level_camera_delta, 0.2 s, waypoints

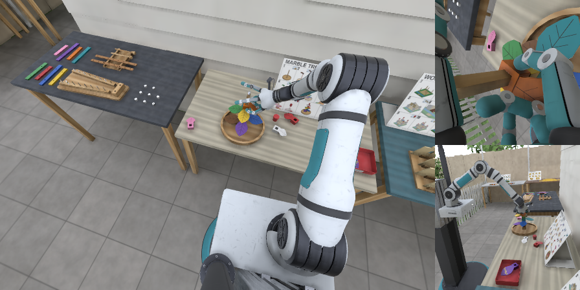R 159 720 638, -73 63 26, 33 66 -67, 88, tips 0 -107 139, 26 -9 145, -12 -17 93, -13 26 146, -97 -32 140. Camera 1649, 0 88 48, 100 0 0

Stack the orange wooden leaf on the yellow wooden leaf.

R501500500500500500505t500500500i511496501m500500500r492506500l500500500
